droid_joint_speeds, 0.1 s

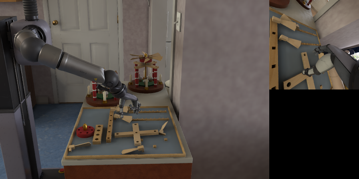R joints 109 72 45 88 -59 -32 -43, 516 -336 85, 2 -5 -100, 80 60 -2, 63, tips 13 2 105, 20 77 105, 5 77 105, -8 34 55. Torso joints 811. Base. Camera 503 -1403 598, 3 94 -35, 100 -4 -1

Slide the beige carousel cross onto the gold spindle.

[-0.57, -0.30, 0.32, -0.79, 0.70, -0.27, -0.99, 0.22, 0.000, 0.000, 0.000, 0.000, 0.000, 0.000, 0.000, 0.000, 0.000, 0.000, 0.000, 0.000, 0.000, 0.000, 0.000, 0.00]
